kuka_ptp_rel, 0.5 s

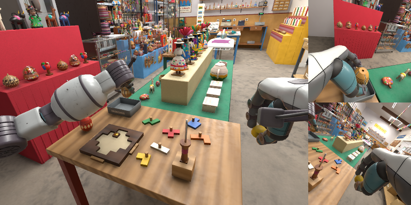R joints -9 83 32 128 -121 37 -152, 631 -403 248, 33 9 -94, 90 27 35, 18, tips 21 38 153, 33 77 154, 8 77 154. L joints 68 15 -39 92 -19 -106 127, 884 174 142, 68 3 -74, 2 -100 -2, 50, tips 22 -20 153, 34 -90 155, 9 -91 154. Torso joints 445. Base. Camera 275 -347 470, 77 45 -46, 48 -87 -4

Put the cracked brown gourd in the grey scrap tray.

R: PTP_REL {A1 -0.03, A2 0.04, A3 -0.09, A4 0.04, A5 -0.16, A6 -0.02, A7 0.15}
R: GRIP(3.3)
L: PTP_REL {A1 -0.44, A2 -1.43, A3 1.09, A4 -5.40, A5 -3.87, A6 1.13, A7 7.88}
L: GRIP(35.0)
